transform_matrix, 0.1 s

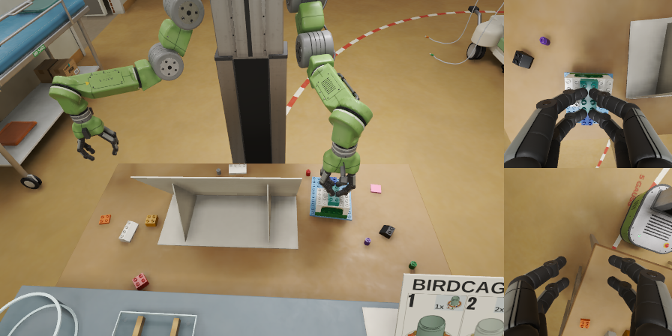R 270 -523 90, 0 0 -100, -34 94 0, 62, tips 19 -39 146, 18 39 147, -18 39 147, -18 -38 147. L 448 272 114, 0 0 -100, -11 -99 0, 0, tips 18 8 147, 18 -8 147, -18 -8 147, -18 8 147. Base. Camera 1011 117 802, -68 -10 -73, -7 100 -7
right matrix: -0.939 -0.343 -0.003 0.270 -0.343 0.939 -0.001 -0.523 0.003 0.000 -1.000 0.090; gripper: 0.062; thumb: 0.019 -0.039 0.146; index: 0.018 0.039 0.147; middle: -0.018 0.039 0.147; ring: -0.018 -0.038 0.147
left matrix: 0.994 -0.107 0.001 0.448 -0.107 -0.994 -0.001 0.272 0.001 0.001 -1.000 0.114; gripper: 0.000; thumb: 0.018 0.008 0.147; index: 0.018 -0.008 0.147; middle: -0.018 -0.008 0.147; ring: -0.018 0.008 0.147
base: 0.000 0.000 0.000

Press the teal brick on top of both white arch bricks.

right matrix: -0.939 -0.343 -0.003 0.270 -0.343 0.939 -0.001 -0.523 0.003 0.001 -1.000 0.090; ring: -0.018 -0.039 0.147
left matrix: 0.994 -0.111 0.001 0.446 -0.111 -0.994 -0.001 0.272 0.001 0.001 -1.000 0.110; thumb: 0.018 0.008 0.146; index: 0.018 -0.008 0.146; middle: -0.018 -0.008 0.146; ring: -0.018 0.009 0.146
